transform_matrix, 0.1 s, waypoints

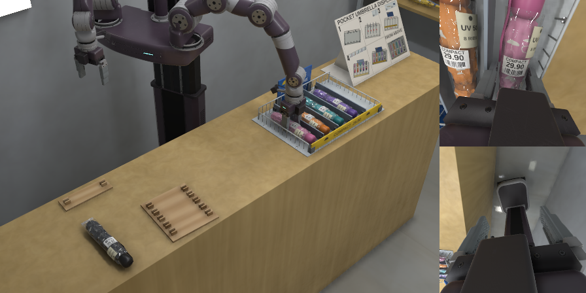R 347 -39 1209, 0 0 -100, 0 -100 0, 94. L -4 611 980, -1 -1 -100, 92 -38 0, 53. Base. Camera 1635 1177 2277, -68 -37 -63, -47 88 -1
right matrix: 1.000 0.000 -0.001 0.347 0.000 -1.000 -0.002 -0.039 -0.001 0.002 -1.000 1.209; gripper: 0.094
left matrix: 0.380 0.925 -0.007 -0.004 0.925 -0.380 -0.005 0.611 -0.008 -0.004 -1.000 0.980; gripper: 0.053
base: 0.000 0.000 0.000

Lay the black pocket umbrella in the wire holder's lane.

right matrix: 1.000 0.000 -0.001 0.347 0.000 -1.000 -0.001 -0.038 -0.001 0.001 -1.000 1.209
left matrix: 0.371 0.929 -0.008 -0.003 0.929 -0.371 0.003 0.612 -0.001 -0.008 -1.000 1.000
